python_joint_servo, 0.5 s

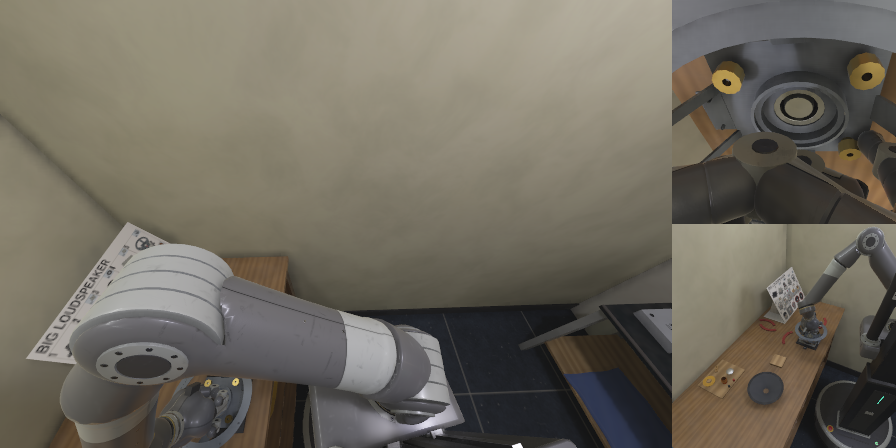R joints -73 42 22 113 -63 60 43, 139 445 71, 35 -18 -92, 34 94 -6, 18, tips 0 30 123, 30 -53 61, 0 71 182, -30 -55 58. Torso joints 818. Base. Camera 16 142 864, 64 -13 -75, -20 -98 0
arm.servo_j([-1.282, 0.737, 0.389, 1.966, -1.103, 1.046, 0.750])
arm.gripper.move(0.018)
arm.move_thumb(0.000, 0.030, 0.123)
arm.move_index(0.030, -0.053, 0.061)
arm.move_middle(0.000, 0.071, 0.182)
arm.move_ring(-0.030, -0.055, 0.058)
torso.move(0.818)
base.move(0.000, 0.000, 0.000)

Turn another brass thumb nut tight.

arm.servo_j([-1.265, 0.697, 0.378, 2.082, -1.121, 0.961, 0.831])
arm.gripper.move(0.024)
arm.move_thumb(0.000, 0.030, 0.124)
arm.move_index(0.030, -0.052, 0.060)
arm.move_ring(-0.030, -0.054, 0.058)
base.move(0.000, 0.000, 0.001)
